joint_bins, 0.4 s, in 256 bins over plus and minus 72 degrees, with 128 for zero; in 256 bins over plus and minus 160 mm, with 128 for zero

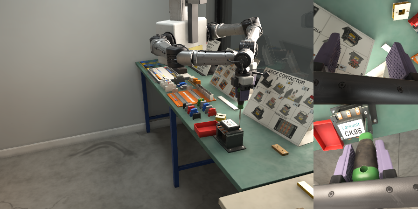R joints 92 30 -89 54 91 -93 141, 689 -294 267, 0 0 -100, 89 -45 0, 31. L joints 102 -3 -107 65 109 -77 -18, 572 -106 258, 1 -6 -100, -99 -13 0, 75. Torso joints 393. Base. Camera 1372 -1295 763, -73 55 -40, 63 78 -7

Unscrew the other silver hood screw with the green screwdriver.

128 127 128 128 128 128 129 0 128 128 128 128 128 128 128 203 128 128 128 128
